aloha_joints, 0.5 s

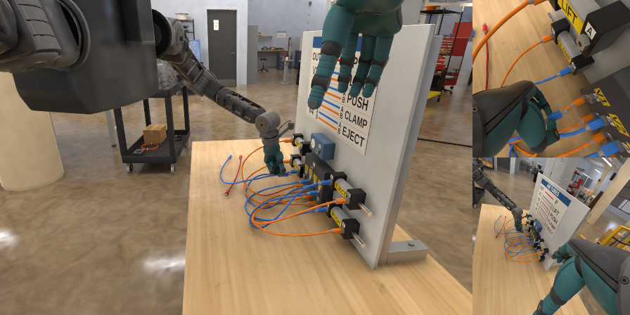R joints 107 62 -94 95 -53 75 148, 511 -243 513, -17 7 -98, 39 92 0, 96, tips 15 -12 123, 21 106 124, 4 106 125, -13 107 122. L joints -9 60 -21 107 44 -65 147, 418 384 80, 43 -51 -75, 27 -72 64, 1, tips 18 -35 106, 19 -58 108, 7 -44 63, -10 -42 56. Torso joints 570. Base. Camera 478 -629 575, -22 90 -38, 97 24 0
[-0.157, 1.049, -0.364, 1.866, 0.772, -1.128, 2.566, 0.01, 0.018, -0.035, 0.106, 0.019, -0.058, 0.108, 0.007, -0.044, 0.063, -0.010, -0.042, 0.056, 1.869, 1.086, -1.639, 1.652, -0.923, 1.301, 2.585, 1.00, 0.015, -0.012, 0.123, 0.021, 0.106, 0.124, 0.004, 0.106, 0.125, -0.013, 0.107, 0.122, 0.570, 0.000, 0.000, 0.000]

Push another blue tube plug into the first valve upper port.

[-0.060, 0.986, -0.393, 1.754, 0.778, -1.142, 2.495, 0.00, 0.020, -0.056, 0.093, 0.023, -0.038, 0.094, 0.007, -0.044, 0.063, -0.010, -0.041, 0.056, 1.869, 1.086, -1.640, 1.652, -0.923, 1.301, 2.585, 1.00, 0.015, -0.012, 0.123, 0.021, 0.106, 0.124, 0.004, 0.106, 0.125, -0.013, 0.107, 0.122, 0.570, 0.000, 0.000, 0.000]
